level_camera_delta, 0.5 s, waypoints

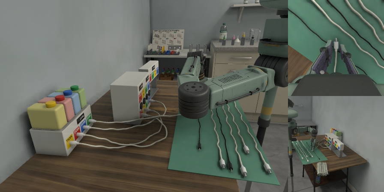R 283 427 935, 20 98 10, 47 0 -89, 22. Base. Camera 1229, -1 37 93, 100 4 0

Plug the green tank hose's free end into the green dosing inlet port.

R487525493500500500500
